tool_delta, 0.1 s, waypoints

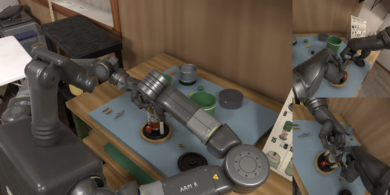R 14 637 761, 0 100 0, 33 0 94, 0, tips 7 38 106, 28 57 109, 6 45 70, -10 41 62, -22 41 56. L -25 631 798, 25 58 -78, -95 1 -30, 0, tips 20 -41 104, 19 -53 105, 7 -43 69, -10 -41 61, -22 -40 56. Base. Camera 745, -4 59 81, 100 6 0

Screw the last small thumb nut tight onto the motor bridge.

R500500501500500500500t509504497i494494496m500500499r500500500l501500499 L494501505499500499501t498501501i499499502m500500500r501500500l501500500 B500500500
